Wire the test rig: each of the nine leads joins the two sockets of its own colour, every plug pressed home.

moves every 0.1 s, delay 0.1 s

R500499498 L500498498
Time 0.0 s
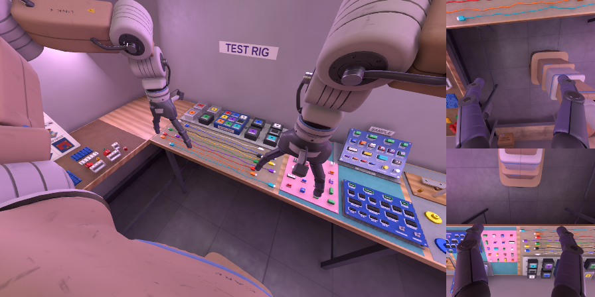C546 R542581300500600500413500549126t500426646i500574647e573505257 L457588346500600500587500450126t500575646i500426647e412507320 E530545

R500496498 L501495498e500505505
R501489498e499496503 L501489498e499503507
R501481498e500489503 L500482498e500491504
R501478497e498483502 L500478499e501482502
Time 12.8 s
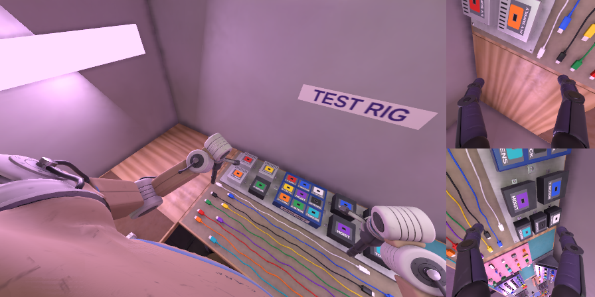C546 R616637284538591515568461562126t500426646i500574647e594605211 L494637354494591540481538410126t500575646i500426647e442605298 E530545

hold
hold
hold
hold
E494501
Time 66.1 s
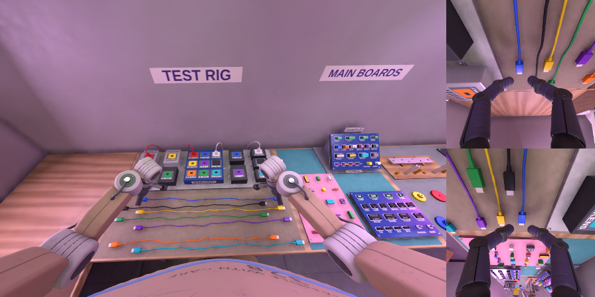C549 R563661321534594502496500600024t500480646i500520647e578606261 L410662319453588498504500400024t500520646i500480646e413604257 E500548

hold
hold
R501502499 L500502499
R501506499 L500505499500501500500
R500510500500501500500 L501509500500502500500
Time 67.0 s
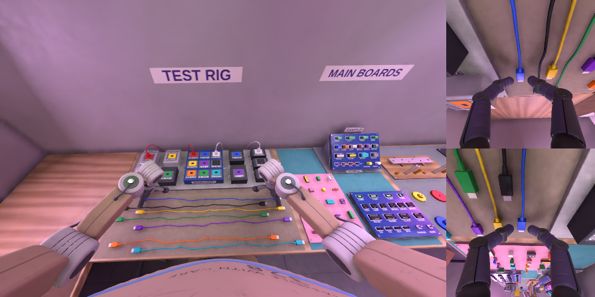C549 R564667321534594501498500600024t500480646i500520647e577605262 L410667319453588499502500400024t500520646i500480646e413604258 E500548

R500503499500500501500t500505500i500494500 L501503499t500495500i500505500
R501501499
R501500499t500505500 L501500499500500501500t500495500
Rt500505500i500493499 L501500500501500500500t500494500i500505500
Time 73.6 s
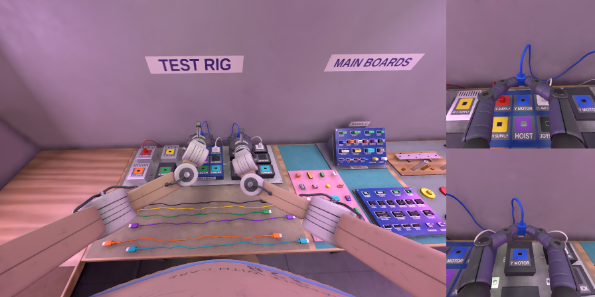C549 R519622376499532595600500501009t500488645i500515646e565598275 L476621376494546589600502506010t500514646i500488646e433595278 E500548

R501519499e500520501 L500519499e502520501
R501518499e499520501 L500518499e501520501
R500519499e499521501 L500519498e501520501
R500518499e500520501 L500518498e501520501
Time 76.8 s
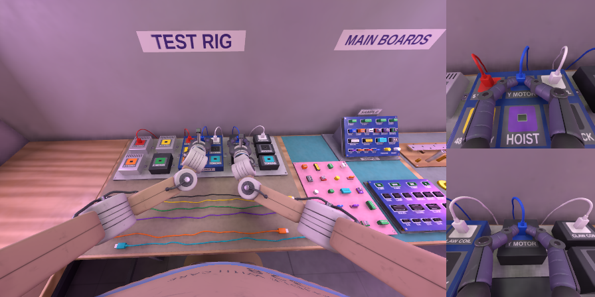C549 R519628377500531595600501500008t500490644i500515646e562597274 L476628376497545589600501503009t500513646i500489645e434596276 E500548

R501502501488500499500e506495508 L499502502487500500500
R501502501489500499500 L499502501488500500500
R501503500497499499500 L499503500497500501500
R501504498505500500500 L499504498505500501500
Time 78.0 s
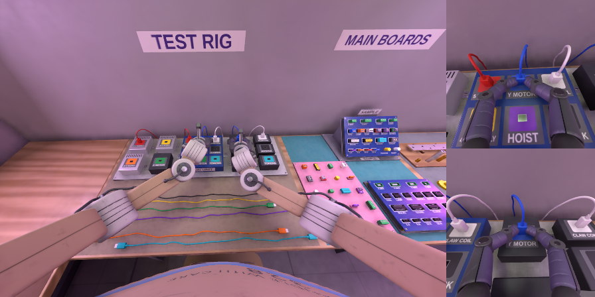C549 R519628377499542591600500500008t500490644i500515646e563596276 L476628377497554584600500503008t500513645i500488645e435595278 E500548

R502505498505500499500t500511495i500482493 L499505498t500489495i500518492
R503501499t500499500i500501500 L499501499501500501500t500501500i500499500e497499501
R503500499499500500500t500497500i500503500 L499500499t500503500i500498500e498498502
R503499499t500496500i500504500 L500499498t500504500i500496500e499499501
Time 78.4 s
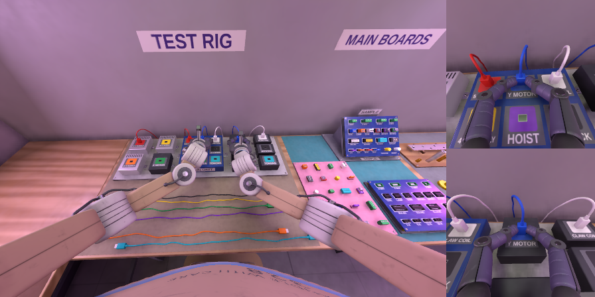C549 R520628376500538593600500501013t500487645i500517647e564597275 L476628376497551586600501503013t500516646i500487646e434595277 E500548

R502497495 L500497495t500505500i500493501
R502496490 L501495490t500505500
R501494484t500500499 L501494485501500499500t500502500
R500494482 L501494482
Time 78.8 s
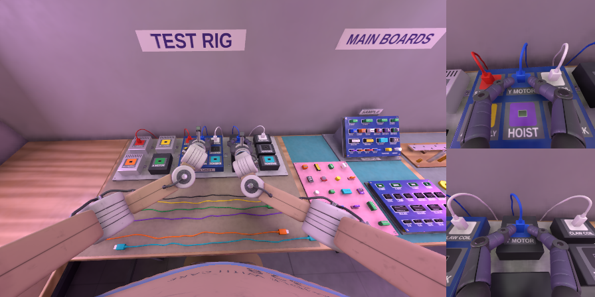C549 R520627372500538592600500501018t500484645i500519647e566598272 L476627372497550586600501503025t500522646i500481647e431596275 E500548

R500495485501500500500t500498501e506502497 L501495484t500499500
R500496489t500497501e505501499 L500497489
Rt500496501 L500498494
Rt500497501
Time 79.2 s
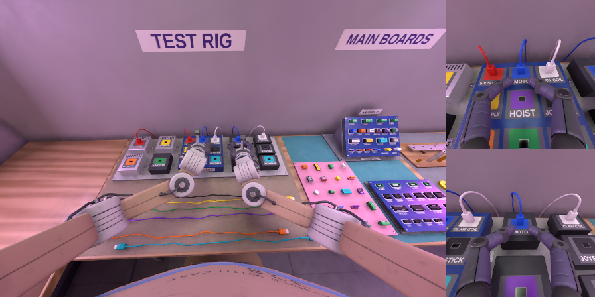C549 R520626368499537593600500501021t500481645i500520647e568599271 L476626368497550586600500503024t500521646i500480647e429597274 E500548

R500499499
hold
R500498498
R500494499e500495501 L500494499e499495501
R500488499e500488500 L500487499e499488501
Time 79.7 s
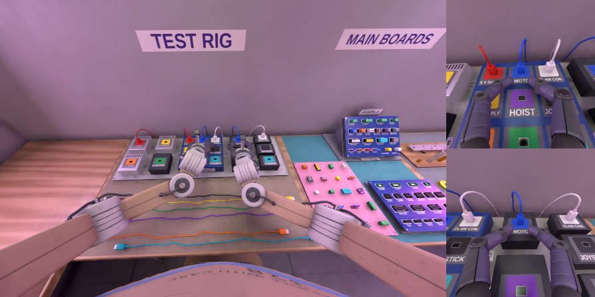C549 R520625368500537593600500501023t500480646i500520647e568599271 L476626367497550586600500503024t500521646i500480647e429597274 E500548

R500480499e499482500 L500480499e501482500
R500475498e500479500 L501475498e501479500
R500474498e500478501 L501474498e501479500
R500477499e500479500 L500477499e501480499
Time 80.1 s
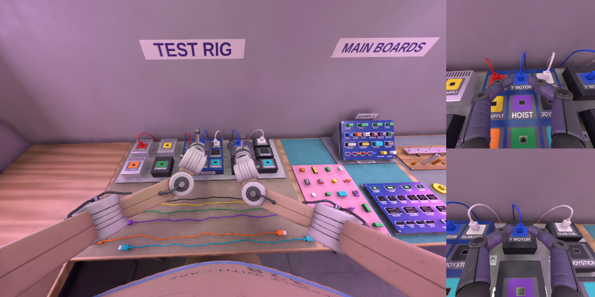C549 R520624368500537593600500501023t500480646i500520647e568599272 L477624368497550586600500503024t500521646i500480647e429596275 E500548

R500478500e499479500 L500479499e501480499
R500479499e499480500 L500479499e501480499
R500479498e500480500 L500479499e501481499
R500480498e500480500 L500480498e501481499
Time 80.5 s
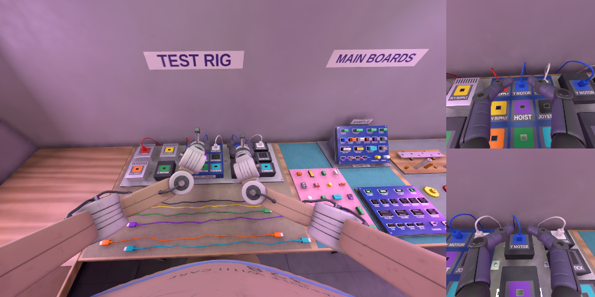C549 R520624369499537593600500501023t500480646i500520647e568600272 L476624369497550586600500503024t500521646i500480647e429597275 E500548

R501480499e499480500 L500480498e501481499
R501479499e499480500 L500479499e501480499
R500480499e499479500 L501480499e501480499
R500486499e498481499 L500486499e502482498
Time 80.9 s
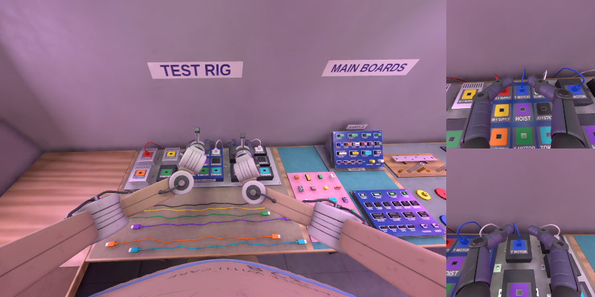C549 R520624369500537593600500501023t500480646i500520647e568600272 L476624369497550586600500503024t500521646i500480647e429597275 E500548

L500493499
hold
hold
hold
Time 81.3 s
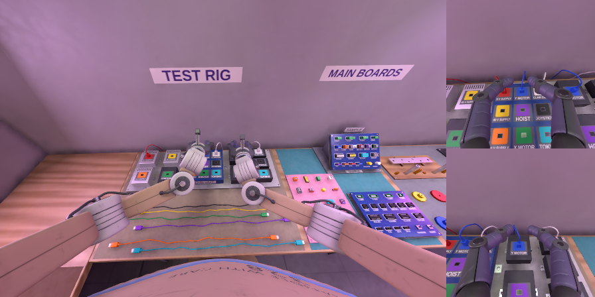C549 R520626369500537593600500501023t500480646i500520647e568599272 L476626369497550586600500503024t500521646i500480647e430596275 E500548

hold
R502495497498499498500 L493497495498502503500
R505492495496497496500 L484497492496505507500
R509488493493495493500 L473498488493507512500
R513485491491494490500 L463498483490510517500
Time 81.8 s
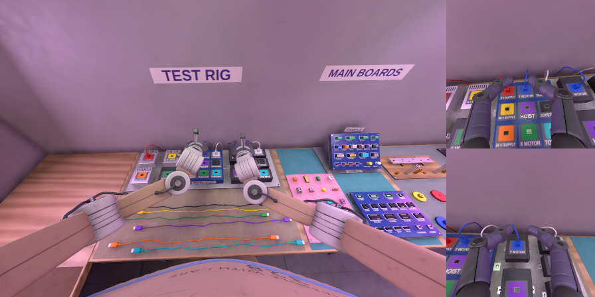C549 R522624368498541591600496504023t500480646i500520647e572599273 L472626367497554584600508498024t500521646i500480647e422596274 E500548

R516482490489493488500 L457498480488512519500
R516481490488492488500 L454498480487512520500
R517480490488492487500 L454498480487512521500
R517482489488493487500 L455498480487512521500
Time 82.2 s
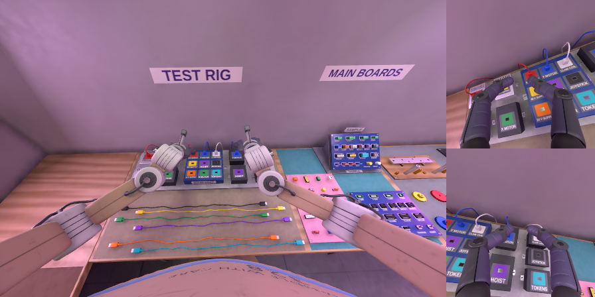C549 R528617364497556583597480517023t500480646i500520647e581596275 L453626358494567574592533478024t500521646i500480647e411599265 E500548

R516484489488492487500 L454499479487512521500
R515488489487492488500 L455502478486512521500
R513499488487491488500 L458508477484512519500
R511511487487490489500 L462515475482511517500
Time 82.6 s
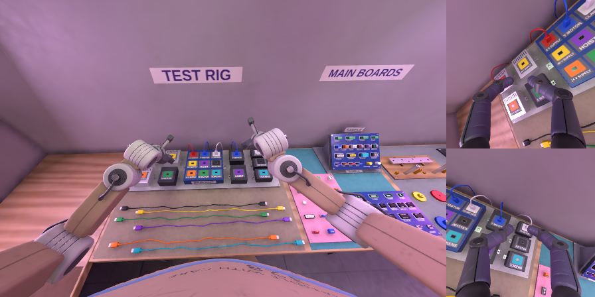C549 R535612360500571571588466533023t500480646i500520647e579597275 L433627349484577561572552453024t500521646i500480647e412604256 E500548

R509521486487489489500 L466521473481510516500
R508528486487489489500 L467524471480511516500
R508531486487489489500 L467526470479511515500
R508530485487489489500 L469525471480510515500
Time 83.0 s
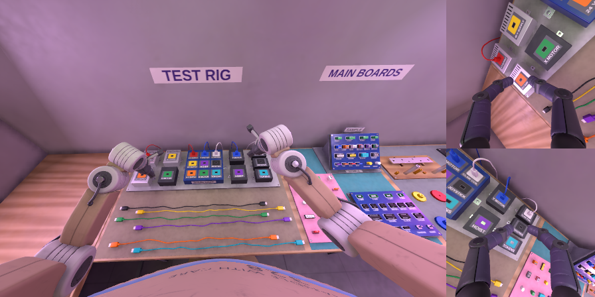C549 R539623354503583556574461555023t500480646i500520647e575601270 L417637337473587541549549428024t500521646i500480647e413606251 E500548

R507529485487488489500 L470524472480510514500
R507529483487487489500 L470524473481510513500
R506528478486486489500 L476521476483509511500
R506527473485485489500 L481518478485508508500
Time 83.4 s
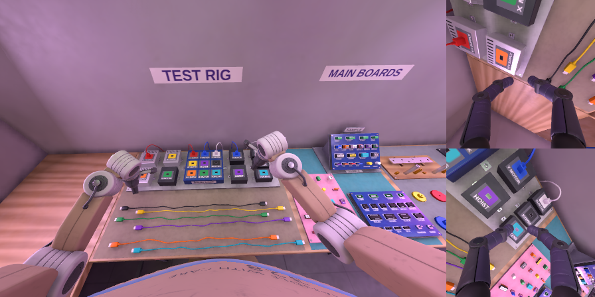C549 R542635348508591542558462572023t500480646i500520647e573602268 L405647326462590523530535411024t500521646i500480647e409606249 E500548

R505525468484484488500 L486514481487507505500
R504524465484483488500 L489512483489507503500
R503525464483482488500 L490511484490507502500
R503524465483482489500 L491511485490507502500
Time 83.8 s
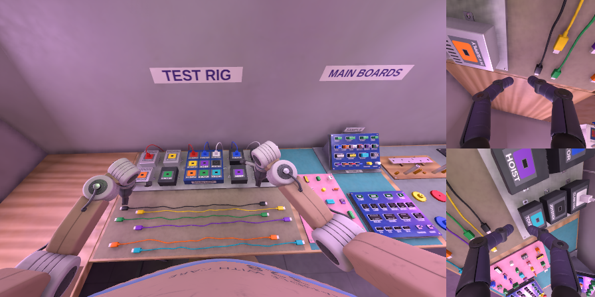C549 R544649332518596521528475593023t500480646i500520647e572604264 L397655316455589508515517403024t500521646i500480647e407606246 E500548

R503523465484483489500 L492511486491506502500
R503521468485484489500 L492510486491505502500
R502515476489488492500 L494507489493504501500
R501510484493493495500 L497504493496503501500
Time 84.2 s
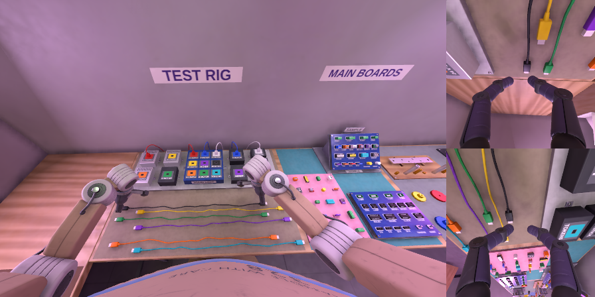C549 R546659318532595505501495600023t500480646i500520647e570605262 L393660310454589500506503400024t500521646i500480647e407606245 E500548

R501504492496497498500 L500501496
R501500497 L500499498499500500500
hold
L501498499500500500500
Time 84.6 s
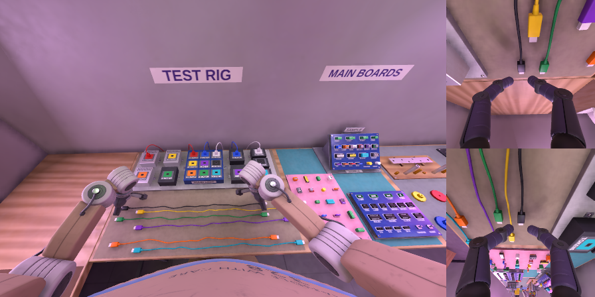C549 R546661315534594502496500600023t500480646i500520647e569605262 L392661309453588498504500400024t500521646i500480647e406606245 E500548

hold
hold
R501502499 L502501499
R501506499 L502505499
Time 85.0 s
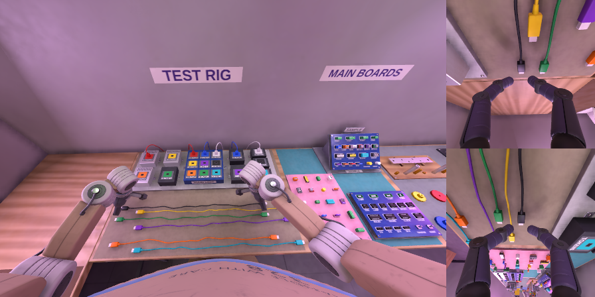C549 R546661315534594502496500600023t500480646i500520647e569605262 L392661309453588498504500400024t500521646i500480647e406606245 E500548

R501510499 L502509499
R501512500500499500500 L502511498
R501512500 L502511498
R501510499 L502510499
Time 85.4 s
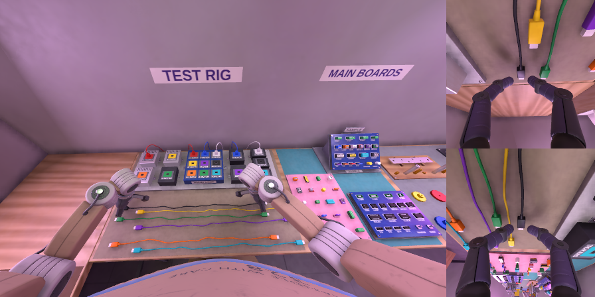C549 R546666315534594501495500600023t500480646i500520647e569605262 L393666309453588498504500400024t500521646i500480647e405605246 E500548

R501507499 L501506500
R501504499t500505500i500495500 L501503499500500500500t500495500i500505500
R501501499
R501500499500500501500t500505500i500495500 L501500499500500501500i500505500
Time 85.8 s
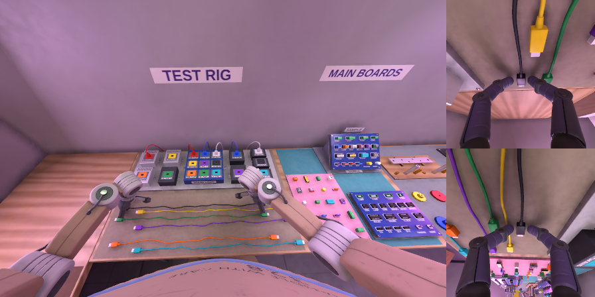C549 R546669315534594501495500600020t500482646i500518647e569605262 L393669309453588498504500400021t500518646i500481647e405605246 E500548

Rt500505500i500495500 Lt500495500i500506500
Rt500505500i500494500 L501499498500500500500i500506500
Rt500503500 Lt500495500
Rt500515493i500477489 Lt500493497i500514494
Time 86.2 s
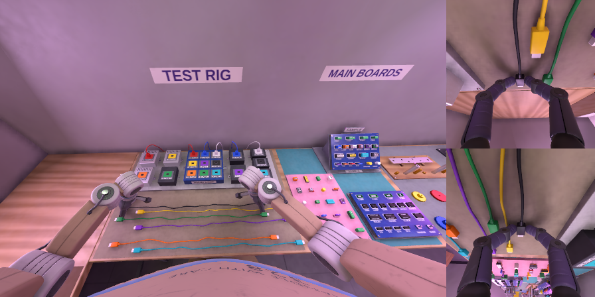C549 R546669315534594502495500600013t500486647i500516648e569605262 L393669309452588499504501400014t500514646i500484648e405605247 E500548

R501500498t500530482i500457471 L500499498t500478488i500536479
R501499498t500539470i500447452 Lt500465476i500551459
R501496499t500536474i500450457 L500496498t500464474i500551457
R501494499t500532480i500453465 L501493499t500470480i500545466
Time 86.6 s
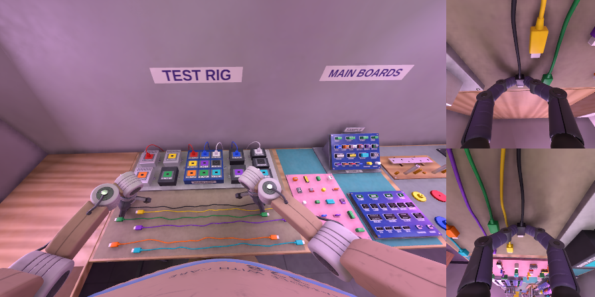C549 R546669315534594501495500600008t500489645i500514646e569605262 L393669309453588498504500400009t500511645i500486646e405605246 E500548

R501491499t500525486i500459473 L502489499t500476486i500540474
R501488499t500520490i500466480 L501488499t500482490i500533481
R501490499t500518492i500469484 L501489499t500484492i500529484
R501493499 L501492500
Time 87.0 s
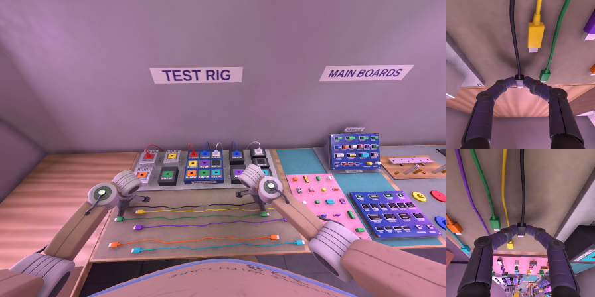C549 R546666315534594501495500600009t500488645i500514647e569605262 L393666309453588498504500400009t500512645i500486646e405605245 E500548

R501496499500500499500 L500495499500500500500
hold
L501498499
hold
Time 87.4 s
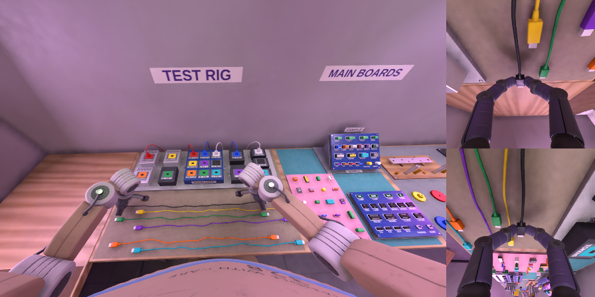C549 R546664315534594501495500600009t500488646i500514647e569605262 L393664309453588498504500400010t500512645i500486646e406606245 E500548

hold
hold
R501492504503501501500 L501492503502499500500
R501484509507501501500 L500485508505499500500
R501475517512502501500 L500475515509498500500
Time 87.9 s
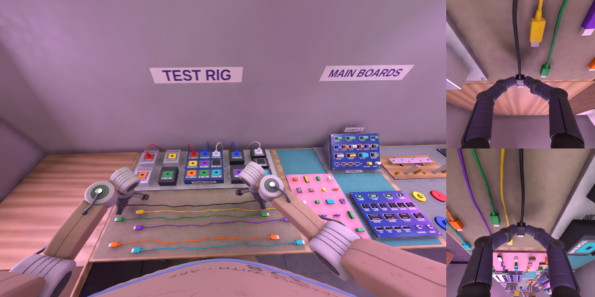C549 R546661317534594506496495600009t500488646i500514647e571605262 L393662311453588501505503400010t500512645i500486646e406606245 E500548

R500466524516503501500 L500465521513497500500
R500461529518503501500 L500460525515497500500e500497508
R500460531519504502500 L500460527516496500500
R500464533519505504500 L503464530517495499500
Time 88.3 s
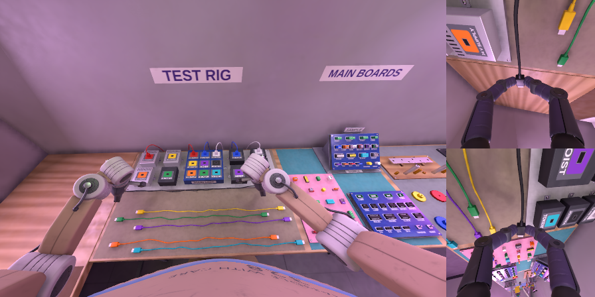C549 R545646330532590528502470595009t500488646i500514647e576602268 L393646322453586517510525404010t500512645i500486646e405605248 E500548

R500468535518506505500 L506467535517494497500
R501471538518508507500 L509470539517492495500
R501474541519509508500 L510473542518491494500
R500476540519509509500t500522489i500467481 L511476543518491494500t500480490i500532482
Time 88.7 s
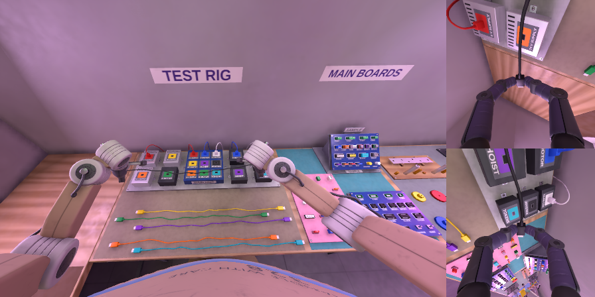C549 R545633348528583549516446582009t500488646i500514647e580596276 L396633340455583534523547415010t500512645i500486646e404600257 E500548

R500476540519508509500 L511476543518490493500t500476487i500537477
R500476541519508509500t500526486i500462476 L512474544519490493500t500473484i500541472
R500476541519509509500t500529482i500457470 L512475543519491493500t500469481i500545466
R501476540518509510500t500532479i500454465 L513476542518491493500t500466477i500549460
